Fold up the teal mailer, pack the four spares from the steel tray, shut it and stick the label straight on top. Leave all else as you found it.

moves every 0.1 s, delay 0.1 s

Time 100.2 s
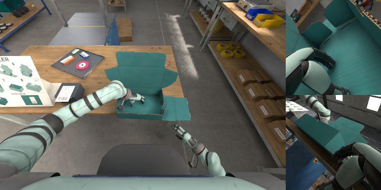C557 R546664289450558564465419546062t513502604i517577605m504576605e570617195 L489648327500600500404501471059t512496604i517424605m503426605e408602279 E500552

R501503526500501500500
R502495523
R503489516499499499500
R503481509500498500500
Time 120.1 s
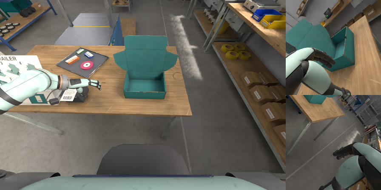C557 R628604232499600500489500599081t513490603i518588605m504590606e582566158 L434610325518598511415521452061t512498604i517424605m504423606e364568251 E500552

B518548541
B520554547
B522557550
B522559551
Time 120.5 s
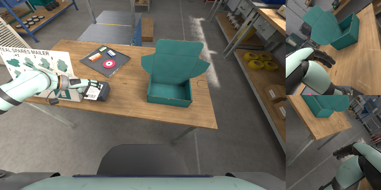C557 R629603231500600500489500599081t513490603i518588605m504590606e584566157 L435611325518598511415521452061t512498604i517424605m504423606e366568250 E500552

B522559551
B521557549
B519552545
B517545539
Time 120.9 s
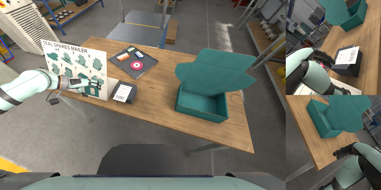C558 R629602231500600499489501599081t513490603i518588605m504590606e585566156 L435611325519598510415521452061t512498604i517424605m504423606e367568250 E500552

B514536531
R505501498501500501500 B510526523
R505502498 B506516514
L504497498 B504506506
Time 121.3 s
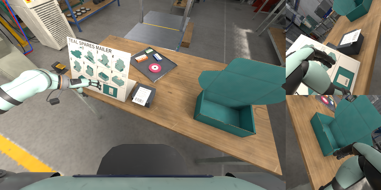C558 R630602231500600500489500599081t513490603i518588605m504590606e586567156 L436611325519598510415522452061t512498604i517424605m504423606e368568250 E500552

B506505506
B513512514
B522521524
B529529532
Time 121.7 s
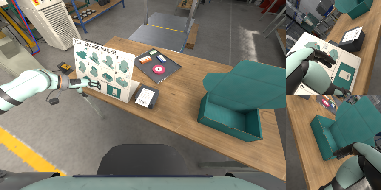C557 R628604232499600501489499599081t513490603i518588605m504590606e582567160 L434610326518598511415521452061t512498604i517424605m504423606e364568253 E500552

B535535539
B540540545
B543544549
B544545551
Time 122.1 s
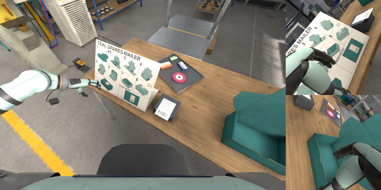C558 R629603231500600500489500599081t513490603i518588605m504590606e584567157 L435611325518598511415521452061t512498604i517424605m504423606e366568250 E500552

B544545551
B543544549
B540540545
B536536540
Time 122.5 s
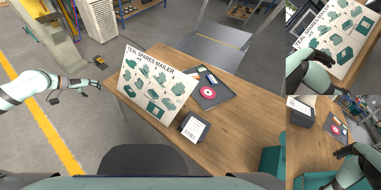C558 R629603231500600500489500599081t513490603i518588605m504590606e585567156 L435611325519598510415521452061t512498604i517424605m504423606e367568250 E500552

B530530534
B522522526
B514514516
B507506507
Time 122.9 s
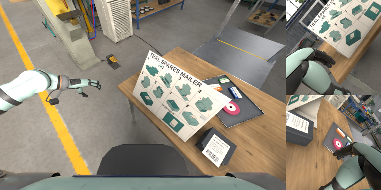C558 R629602231500600500489500599081t513490603i518588605m504590606e586567155 L435611324519598510415521452061t512498604i517424605m504423606e368568249 E500552

hold
hold
hold
hold
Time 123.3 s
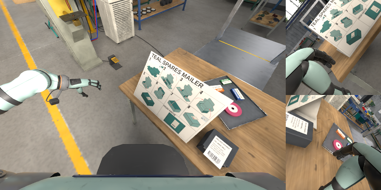C557 R629603232500600500489500599081t513490603i518588605m504590606e584567158 L434611325518598511415521452061t512498604i517424605m504423606e366568251 E500552

hold
hold
hold
hold
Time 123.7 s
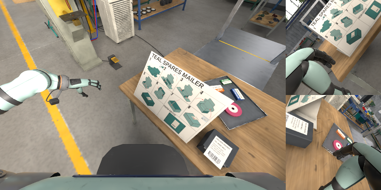C557 R629603231500600500489500599081t513490603i518588605m504590606e585567157 L435611325518598511415521452061t512498604i517424605m504423606e367568250 E500552

hold
E498500
E485498
E460494
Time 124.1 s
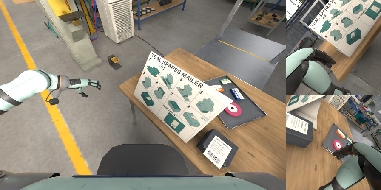C557 R629603234500600500488500599081t513490603i518588605m504590606e585567158 L433611324518598511416521450061t512498604i517424605m504423606e366568248 E499552

E428490
E397486
E372483
E355481
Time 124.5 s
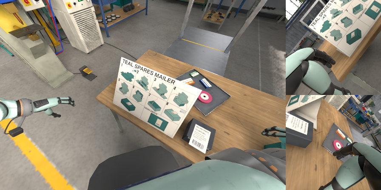C554 R617604283500600500451500587081t513490603i518588605m504590606e606568197 L402612291513598517441521422061t512498604i517424605m504423606e369570196 E477549

E349480
E353481
E368483
E392486
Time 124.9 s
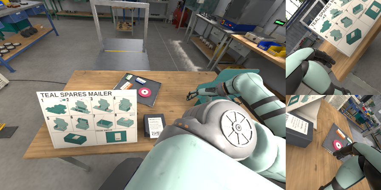C547 R560607342500600500408500540081t513490603i518588605m504590606e603571267 L383615220500598521500521402061t512498604i517424605m504423606e414572124 E439544

E423490
hold
hold
hold
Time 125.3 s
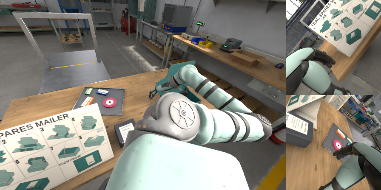C544 R528608354500600500401500515081t513490603i518588605m504590606e589572293 L389616190494598520525521406061t512498604i517424605m504423606e444573105 E424542

hold
hold
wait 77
R500502500e499502500 L500503500e499503500
R499509500e498508499 L500510500e498509500
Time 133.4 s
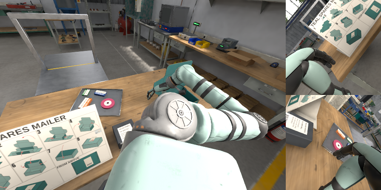C544 R528608355500600500401500514081t513490603i518588605m504590606e589572293 L389616189494598520526521406061t512498604i517424605m504423606e444574105 E424542

R499517500e496515499 L499518500500500499500e497516499
R499522500500500499500e495519498 L499524500e497520499
R499525500e494521497 L499527501e498522499
R499522500e495518497 L500522501e498519499
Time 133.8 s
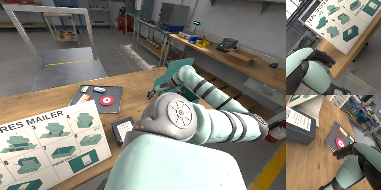C544 R531609353501600500401501514081t513490603i518588605m504590606e591572291 L393618188495598520526521406061t512498604i517424605m504423606e447574104 E424542

R500519500e495515497 L500517500e498516498
R501517500e495515497 L501516500e498514498
R501513500500500501500e495513497 L501511500e498511497
R501505500e497507497 L500503500500500501500e499504497
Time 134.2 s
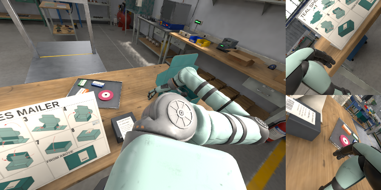C544 R536608352500600500401500514081t513490603i518588605m504590606e593569288 L398617187495598520526521406061t512498604i517424605m504423606e451571102 E424542

L500499500
hold
hold
hold
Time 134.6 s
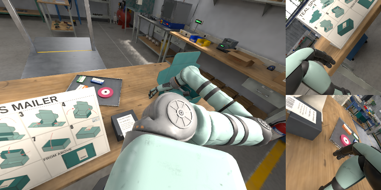C545 R538606352500600500401500514081t513490603i518588605m504590606e595567287 L399615187494598520526521406061t512498604i517424605m504423606e453568101 E424542

hold
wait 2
L501499500
hold
hold
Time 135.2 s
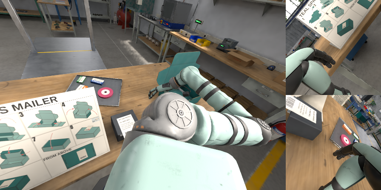C545 R538606352500600500401500514081t513490603i518588605m504590606e595567287 L400615187494598520526521406061t512498604i517424605m504423606e453568101 E424542

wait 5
R481503507e494520515
R461507513e486539532
R453508516500500501500e479542538
R453507517e478531539
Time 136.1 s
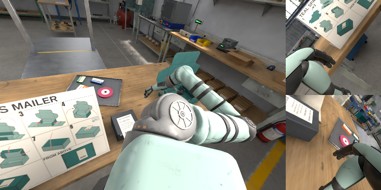C545 R527608356500600499401500514081t513490603i518588605m504590606e589580299 L400614187494598520526521406061t512498604i517424605m504423606e453568101 E424542

R454506516e479519539
R455506515501499501500e479514537
R455507515e477512536
R454507515501500501500e476506536
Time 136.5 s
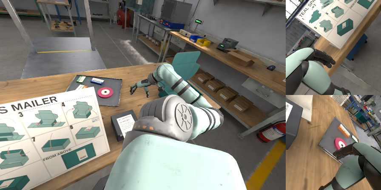C545 R507612363499600499401499513081t513490603i518588605m504590606e580586316 L400614187494598520526521406061t512498604i517424605m504423606e453568101 E424542

R454507515e475503535
R455507515501500501500
R455507515
R455507515501500502500
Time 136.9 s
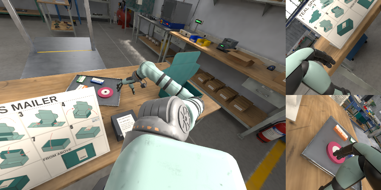C545 R486616370498600500401498513081t513490603i518588605m504590606e567587332 L400614187494598520526521406061t512498604i517424605m504423606e453568101 E424542

R455507515e462509525
R455507515e461509522
R455507515
R458506514
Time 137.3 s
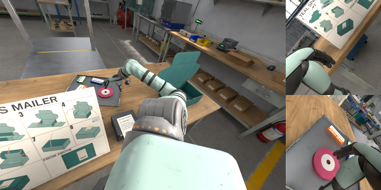C545 R465620377497600500401498513081t513490603i518588605m504590606e550590343 L400615187494598520526521406061t512498604i517424605m504423606e453568101 E424542

R475503508501500501500
hold
hold
R502499499
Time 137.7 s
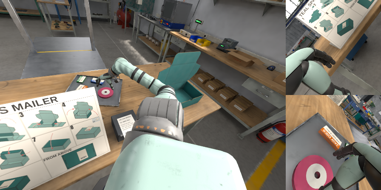C545 R456621380497600500401497513081t513490603i518588605m504590606e545590345 L400615187494598520526521406061t512498604i517424605m504423606e453568100 E424542

hold
hold
hold
hold
